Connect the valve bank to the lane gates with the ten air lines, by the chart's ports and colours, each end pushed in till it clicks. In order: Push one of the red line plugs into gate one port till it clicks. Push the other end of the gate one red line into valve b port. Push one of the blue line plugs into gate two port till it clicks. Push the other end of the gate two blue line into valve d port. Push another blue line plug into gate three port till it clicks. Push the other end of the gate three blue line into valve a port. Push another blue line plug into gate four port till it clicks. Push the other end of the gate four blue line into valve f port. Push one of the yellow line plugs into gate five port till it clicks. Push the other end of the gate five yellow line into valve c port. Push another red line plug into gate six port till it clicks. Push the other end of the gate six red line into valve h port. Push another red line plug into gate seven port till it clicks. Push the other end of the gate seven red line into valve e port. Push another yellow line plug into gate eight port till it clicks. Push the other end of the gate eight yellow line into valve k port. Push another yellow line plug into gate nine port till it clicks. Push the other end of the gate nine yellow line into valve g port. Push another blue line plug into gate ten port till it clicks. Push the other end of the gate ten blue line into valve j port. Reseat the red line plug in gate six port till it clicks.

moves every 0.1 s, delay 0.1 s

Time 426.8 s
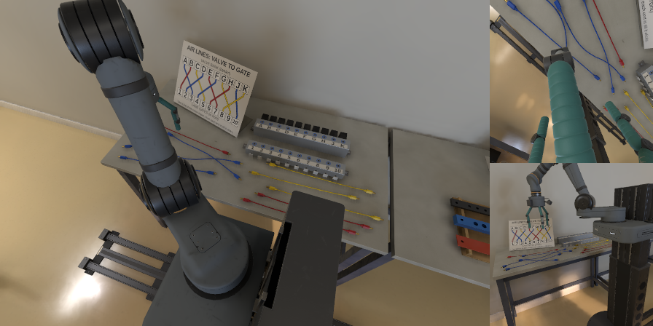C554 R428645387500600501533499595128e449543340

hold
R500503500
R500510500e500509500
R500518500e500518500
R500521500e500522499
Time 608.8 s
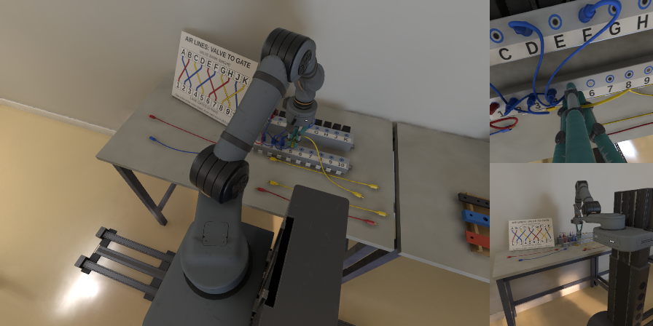C555 R549682406501600499598499520012e522570371

R500503500
R500507500
R500510500
R500513500
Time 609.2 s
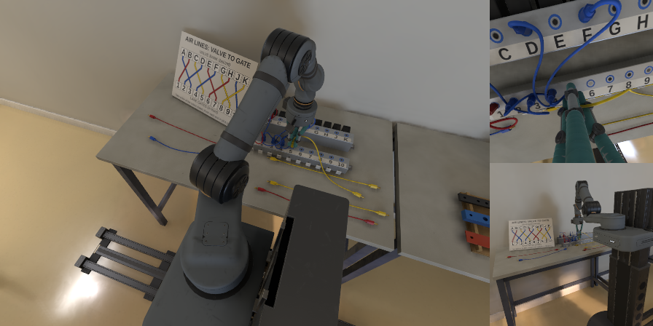C554 R549682407501600500598499520012e522570372

R499513500
R499511500
hold
hold
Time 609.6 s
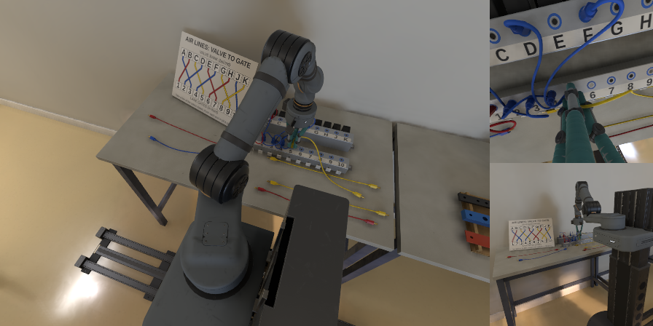C554 R550684407501600500598499520012e523571373

R499506500
R499501500
R499499500
R499498500
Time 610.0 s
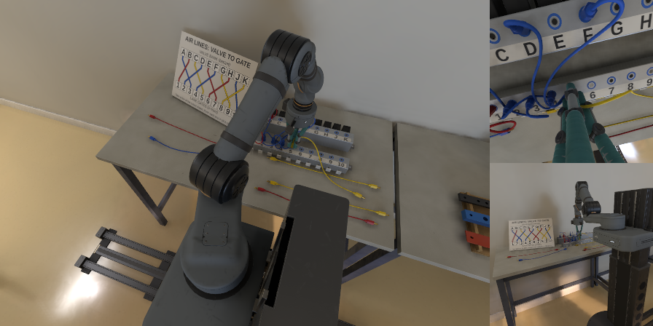C555 R549684406501600499598499520012e522571372

hold
hold
R499498500500500501515
hold
hold
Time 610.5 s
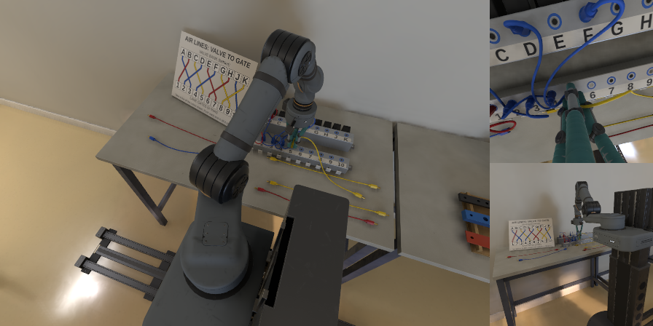C555 R549684406501600499598500520014e522571372

hold
hold
hold
R500491499500500500503
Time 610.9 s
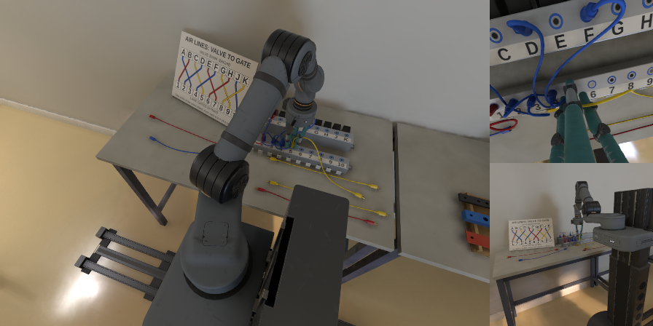C555 R549683406500600499598500520027e522571372

R499473497
R499458496
R499451495
R501457494497497501500
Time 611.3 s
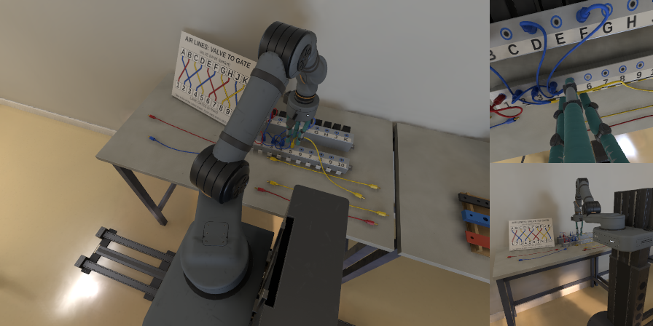C554 R549670405501600500598499520030e518561366

R504472493493490501500
R506485493490485502500
R507492492489484502500
R507495492489484502500
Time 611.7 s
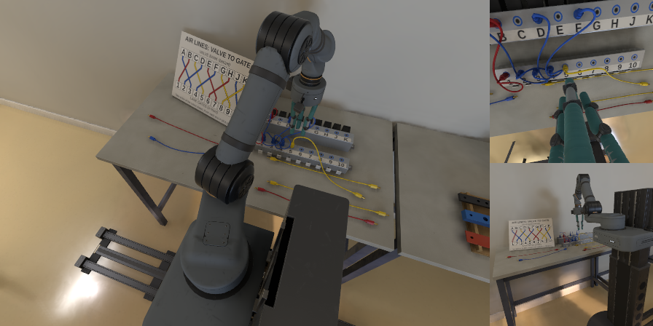C555 R550658402500599490594504535030e520561366

R507496491490484502500
R508497491490485502500
R510498490490485501500
R510500490490484501500
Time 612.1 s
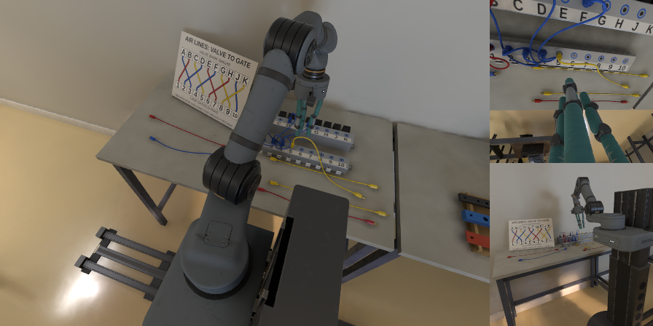C554 R554656398501597474583513555030e524565371

R510500489490484502500
R511501489490485502500
R512502488490485501500
R512503488490484501500
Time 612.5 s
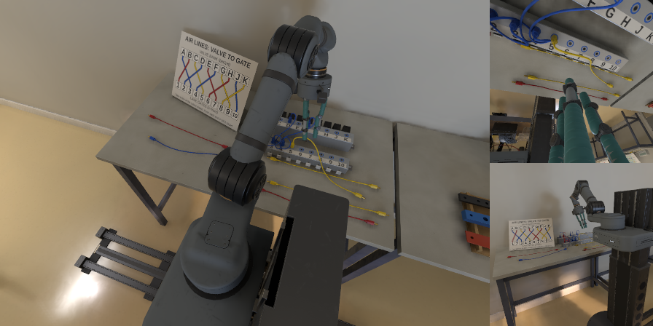C554 R559656393507592461567525570030e526570374

R512503488490484501500
R513504488490485501500
R513505487489485502500
R514506487490484502500
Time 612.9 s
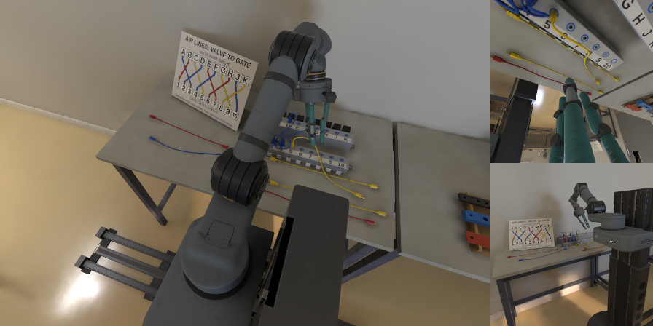C554 R564658388516585450548538579030e527575377

R513507487490484501500
R512507487490485501500
R513507487490485501500
R514508488490484501500
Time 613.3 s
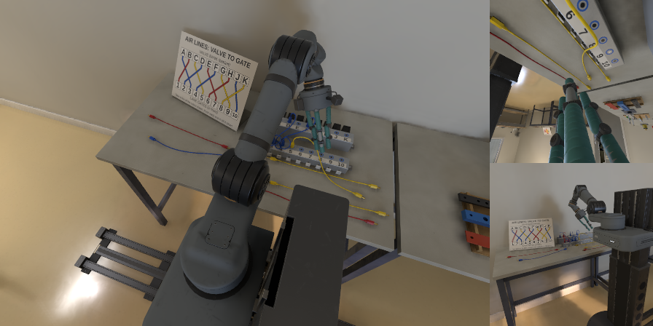C554 R570661382526577442528551581030e527577379

R514509488490484502500
R513509488490485502500
R513509488490485501500
R513510489491484501500
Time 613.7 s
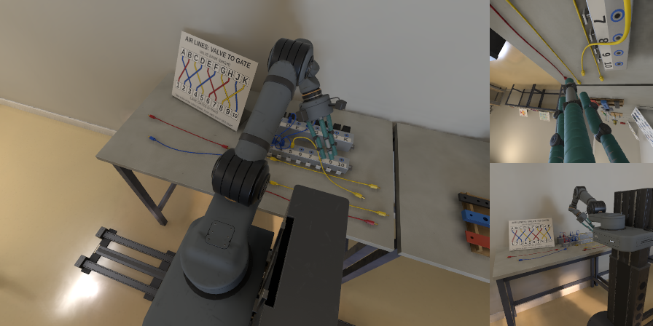C555 R576665376539569439507564576030e526580380

R512511489491484501500
R512511489490485501500
R512512490490484502500
R512512490490484502500
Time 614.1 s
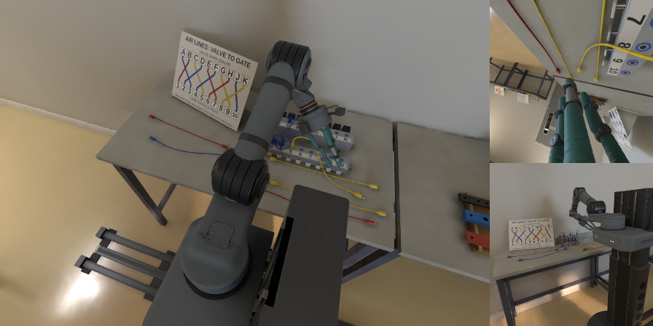C554 R582670371552560440488575565030e526582381

R511512490490485501500
R510512491491485501500
R509513493491484502500
R509513493490484502500
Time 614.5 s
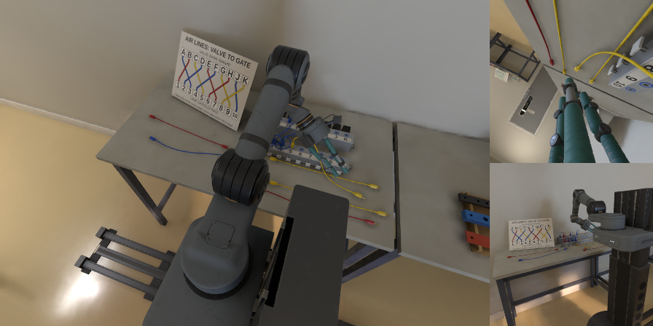C555 R586676367565553445473583548030e526586383

R508513494490485501500
R508516494491486501500
R509519494492487501500
R507516495494491501500
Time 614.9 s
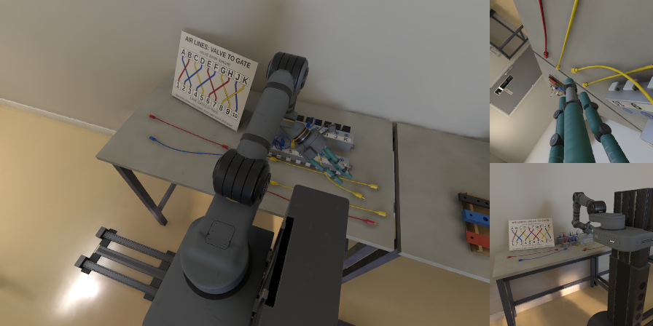C555 R590682364575547454462588528030e528593384

R503508498498496501500
hold
hold
hold
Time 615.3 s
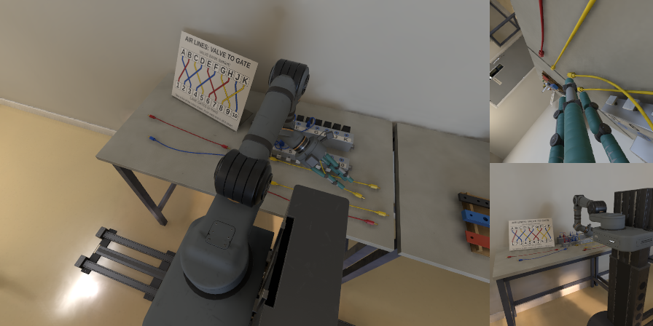C554 R591686364577546457460589523030e528594385

R515505491500503501500
R529511483501505502500
R530514482501504502500
R521514487500502501496
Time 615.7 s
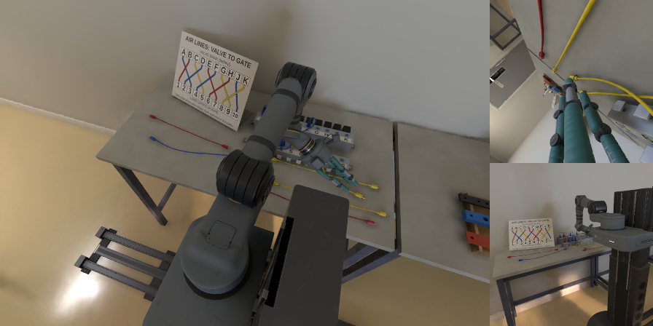C555 R599689359574548453459588525030e538597381

R509512495500500500500
R502508499
R500504500
hold
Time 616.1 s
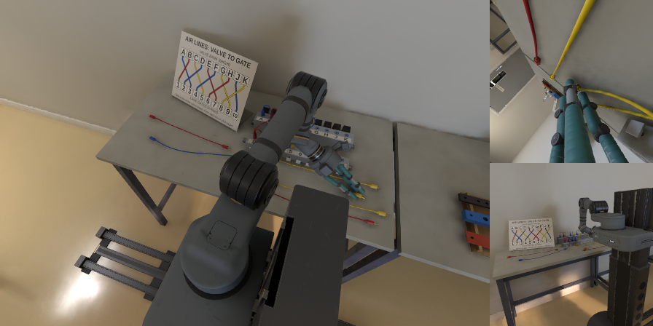C555 R603693357574548453459588525026e540601380

hold
R500502500500500500495
hold
hold
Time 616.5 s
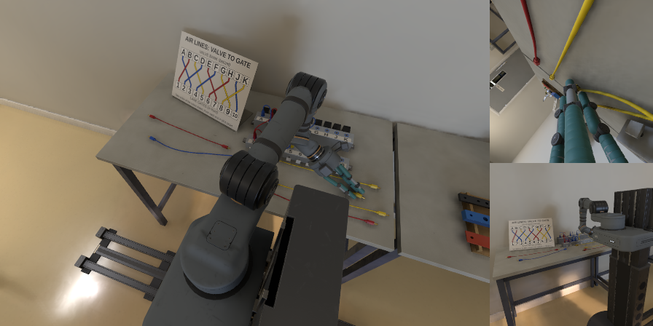C554 R603693357574548453460588526022e540601380

hold
R500501499500500501480
hold
hold
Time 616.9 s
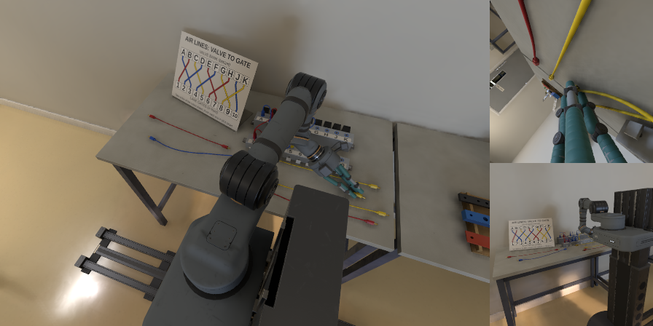C554 R603694357574548453459588526019e540601380

hold
hold
hold
hold
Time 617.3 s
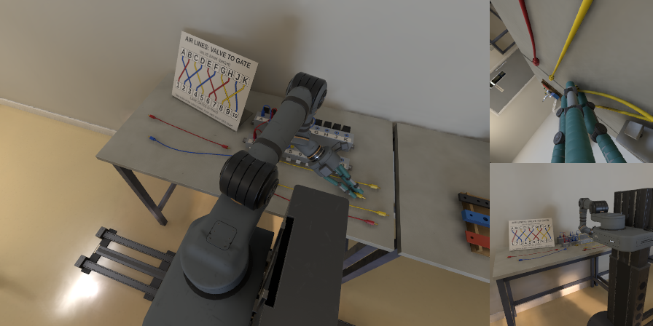C555 R603694357574548453459588526018e540601380

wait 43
R500499500
R500495500
R500488500
R500481500
R500478500
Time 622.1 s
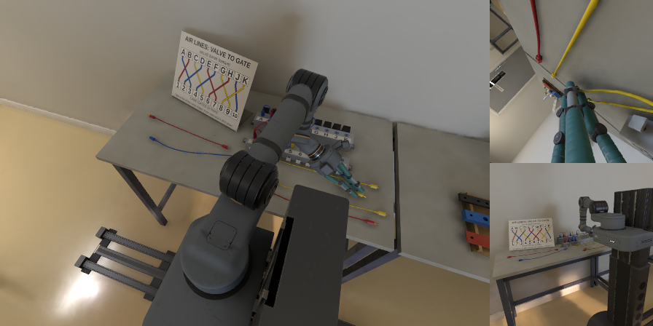C555 R603689357574549453459587526018e540596379

R501485500
hold
R500500500
hold
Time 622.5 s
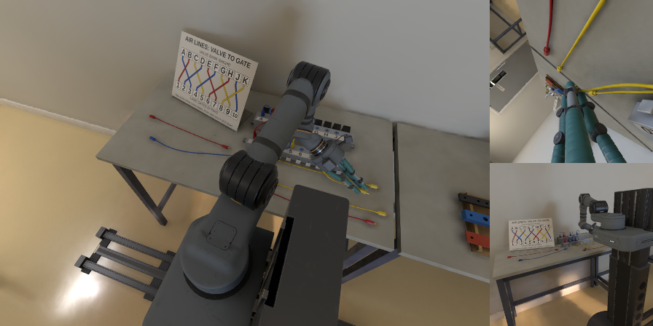C555 R603685357574548453459587526018e539593379

hold
hold
hold
R489487505504504499500
R477474509508508498500
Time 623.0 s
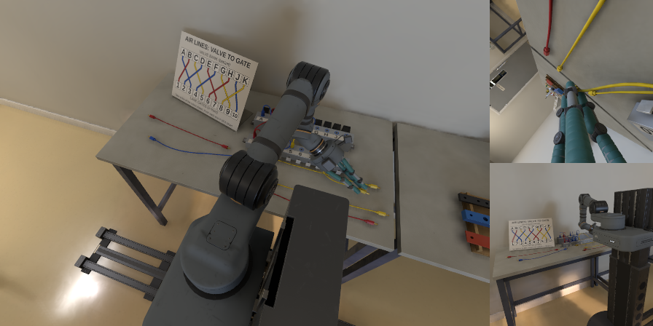C555 R602684357573549453459587526018e538591379

R471476511511511498500
R472485510512513498500
R473490511513513498500
R472492512513513498500
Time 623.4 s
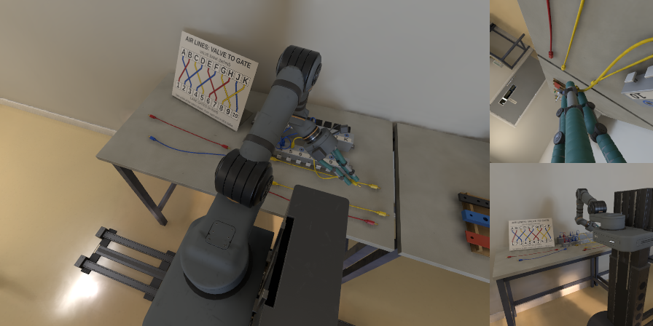C554 R590675362567555450468582547018e529580379

R470493512513513497500
R470493512513513497500
R471494511514514498500
R471495510514514498500
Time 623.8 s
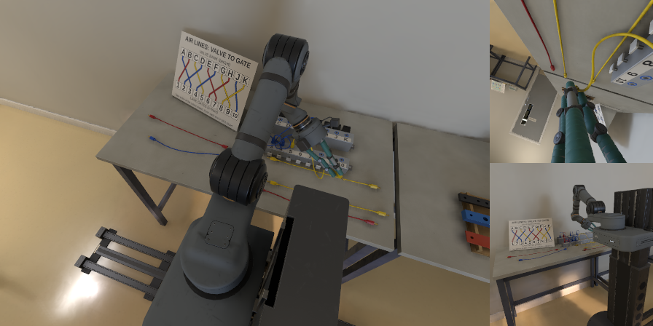C555 R577672367560562450483571568018e521574379

R471495511513513498500
R471494511513513498500
R471494512513513498500
R471495511513513498500
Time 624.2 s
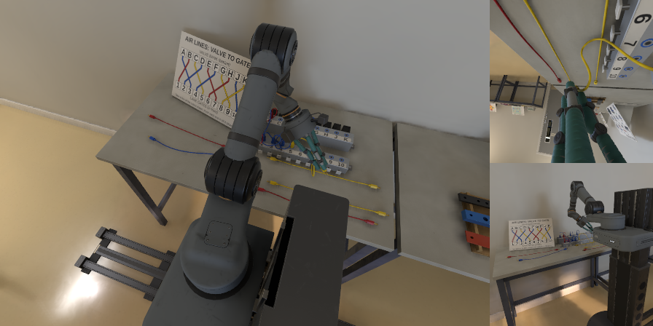C555 R564670372553571453501555583018e513568377

R471495511513513498500
R471495511513513498500
R470494512514513498500
R470494512514513498500
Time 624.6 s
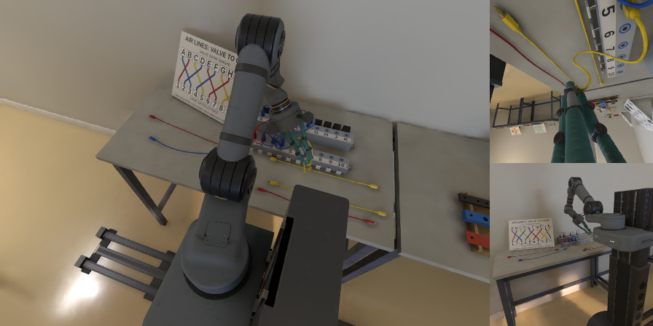C555 R551667377547578458520537591018e505562374

R471495511513513498500
R472495512513513498500
R472494514513512498500
R473494515513512498500
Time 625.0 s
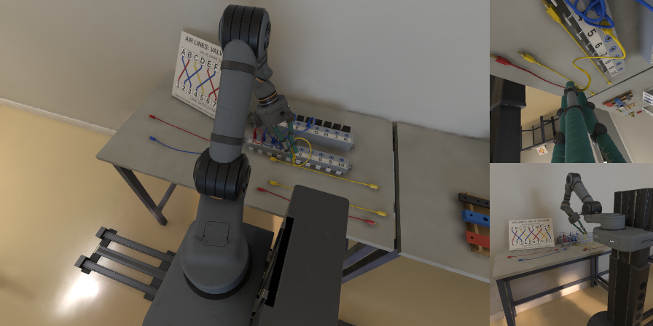C555 R538665383542584467539516591018e497557371

R474494518513513498500
R476494520513513498500
R480493523513513498500
R484493525514513498500
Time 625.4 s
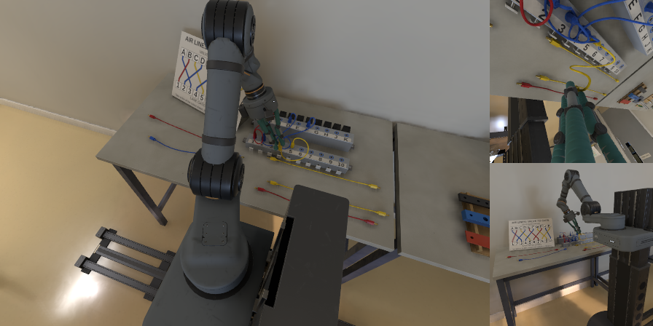C555 R527662391540589476556497583018e490554368

R492494528514512498500
R500494530514512498500
R506495531514513498500
R509496531514513497500
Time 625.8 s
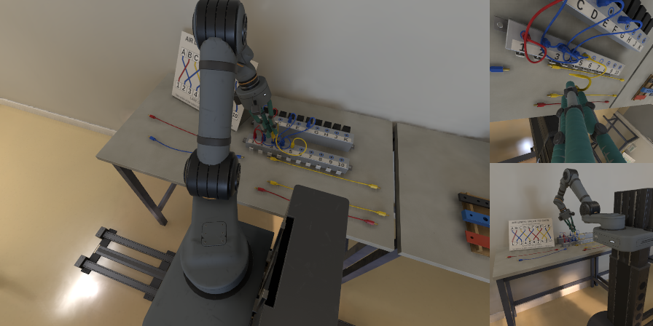C554 R525659404539591487571479567018e489555369

R510496530513512497500
R509497530513512497500
R510498530514512497500
R510499531514512497500
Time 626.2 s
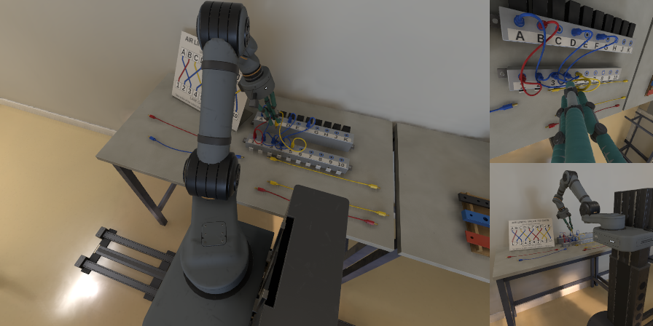C554 R529657417541591497581465546018e490558372

R510499532514512497500
R511502533514511497500
R512512535511509498500
R511521533507506499500
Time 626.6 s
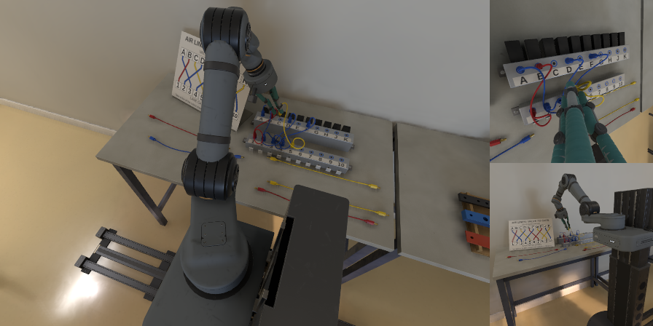C554 R534658431545589507586454523018e491564378

R507525523
R503522510
R501513502
R500504499
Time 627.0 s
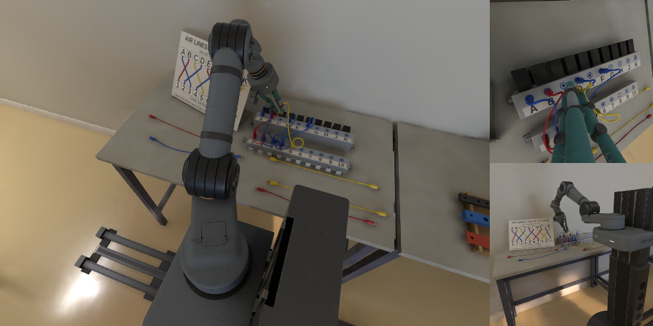C555 R536668439546588509586453517018e493572383

hold
R500500500500500500500
hold
hold
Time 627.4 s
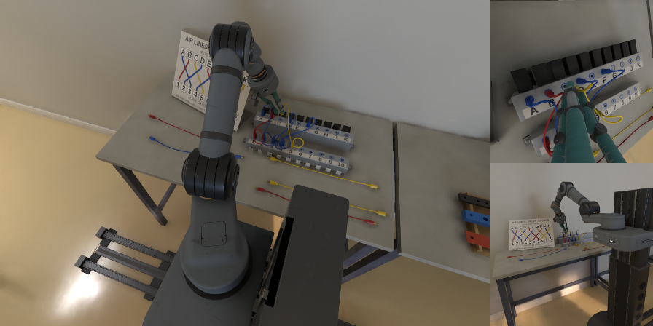C554 R536668439546588510586453517018e493572383

hold
R499506500499501499500
R499512501498501498500
R499512502
R500508501499500499500
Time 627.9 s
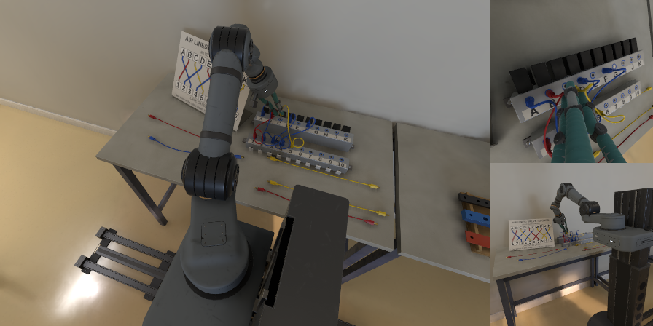C555 R536671440548588508586452517018e492576385

R500506499
R500506499
R500507500
R500507500
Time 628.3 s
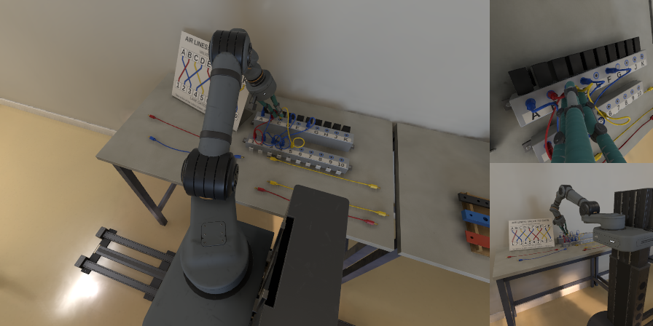C554 R536674440548587507585451518018e492577386

R500506500
hold
hold
hold
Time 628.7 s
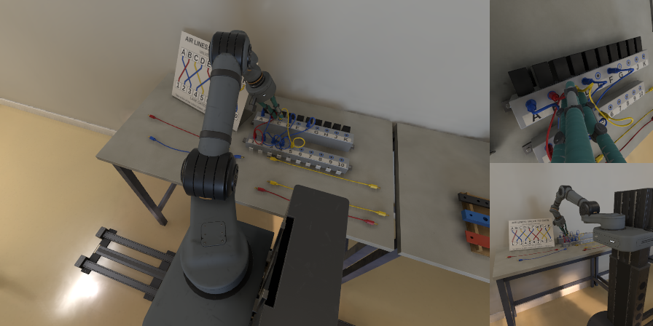C554 R536675440549587507585451518018e492578387

R501501500499500507510
R501499499498500514504
R502498500497500517500
R502498501497500517500
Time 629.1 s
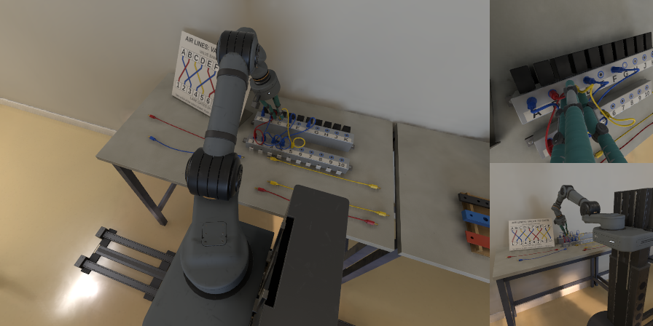C555 R536674439534594505592465518022e499577386

R503500501497500518500
R505502502498499518500
R507503502498499518500
R507503502498500517500
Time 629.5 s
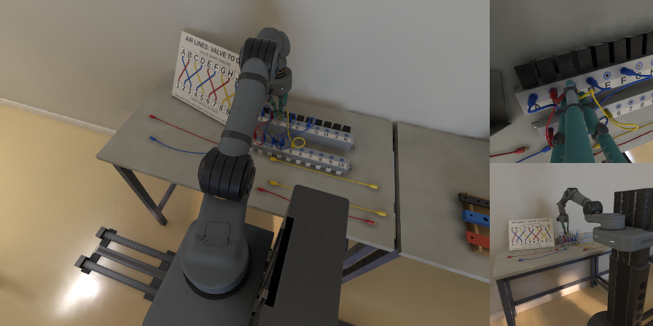C554 R539675440510600500598490520022e513584387

R504502502499500511500
R500501501
hold
R499500500501500500478
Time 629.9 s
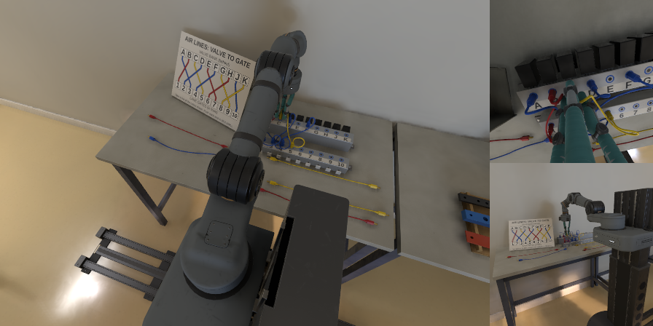C554 R540676440500600499598500520022e519590387

R501500500
hold
hold
hold
